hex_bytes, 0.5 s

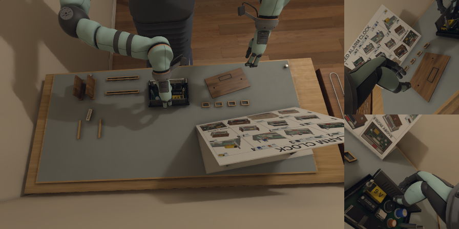R -46 616 228, 0 100 -1, 3 0 -100, 13, tips 13 26 105, 18 52 105, 3 52 105. L 260 547 360, 0 100 0, 4 0 100, 21, tips 13 -23 105, 18 -56 106, 3 -56 105. Base. Camera 682, -5 96 26, 100 5 0

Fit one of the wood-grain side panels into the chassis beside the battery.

7FF8026D6800800800D6D800800800800800800800800800800800800800800800BEE800800800800800800800800800800800800
